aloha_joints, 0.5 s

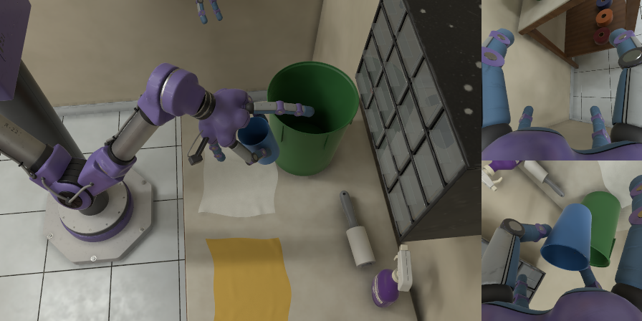R joints 34 20 108 63 -123 -40, 717 -355 339, 67 0 -74, 2 100 2, 60, tips 0 -38 179, 132 0 168, 0 42 179, -131 0 168. L joints 20 32 74 109 -91 49, 684 346 99, 42 -70 -58, -84 -54 5, 195, tips 0 110 179, 110 0 179, 0 -110 179, -110 0 179. Camera 627 -897 1214, 3 48 -87, 100 -9 -1
[0.358, 0.566, 1.292, 1.894, -1.587, 0.858, 1.00, 0.000, 0.110, 0.179, 0.110, 0.000, 0.179, 0.000, -0.110, 0.179, -0.110, 0.000, 0.179, 0.599, 0.352, 1.886, 1.093, -2.141, -0.691, 0.31, 0.000, -0.038, 0.179, 0.132, 0.000, 0.168, 0.000, 0.042, 0.179, -0.131, 0.000, 0.168]

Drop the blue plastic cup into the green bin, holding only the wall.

[0.358, 0.566, 1.291, 1.897, -1.587, 0.857, 1.00, 0.000, 0.110, 0.179, 0.110, 0.000, 0.179, 0.000, -0.110, 0.179, -0.110, 0.000, 0.179, 0.799, 0.017, 1.694, 0.695, -2.068, -0.859, 0.23, 0.000, -0.035, 0.177, 0.132, 0.000, 0.168, 0.000, 0.038, 0.177, -0.131, 0.000, 0.168]
